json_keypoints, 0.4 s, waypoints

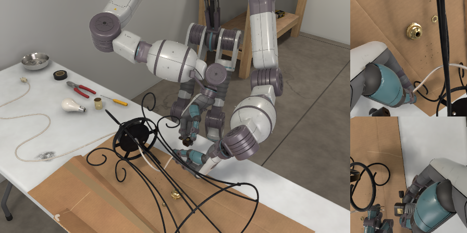R 640 155 831, 88 26 -41, -19 -60 -78, 20, tips 21 36 153, 30 77 154, 6 77 154. L 737 146 825, -22 -97 -13, -17 -9 98, 0, tips 22 -48 155, 24 -68 156, 9 -56 79. Camera 1541 467 1667, -73 -30 -61, -38 92 0
{"right": {"points": [535.4, 123.9, 879.8, 644.2, 167.1, 846.7, 636.7, 143.1, 815.2], "thumb": [21.1, 36.5, 153.0], "index": [30.3, 77.0, 154.0], "middle": [6.4, 77.4, 154.1]}, "left": {"points": [763.2, 261.6, 840.6, 735.2, 144.7, 834.7, 738.6, 146.5, 815.1], "thumb": [21.9, -48.0, 155.0], "index": [24.5, -67.6, 155.9], "middle": [8.6, -56.2, 78.6]}}

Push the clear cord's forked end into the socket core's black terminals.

{"right": {"points": [549.2, 115.8, 876.7, 656.8, 158.0, 841.7, 652.3, 143.7, 820.4], "thumb": [23.6, 67.6, 142.0], "index": [29.4, 57.9, 147.0], "middle": [6.6, 65.5, 148.9]}, "left": {"points": [759.8, 256.4, 841.0, 730.4, 139.8, 835.8, 733.5, 141.6, 816.1], "thumb": [24.5, -79.0, 142.5], "index": [30.1, -37.9, 143.2]}}
